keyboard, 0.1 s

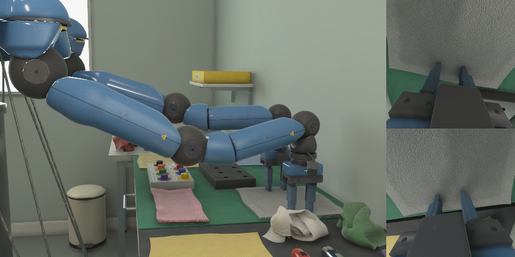R 292 365 993, 0 100 0, 98 0 18, 40. L 266 364 1177, 1 100 0, -98 1 -19, 40. Base. Camera 1181, 0 15 99, 100 -1 0

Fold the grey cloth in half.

R> d1 w1 x6 L> w1 x6
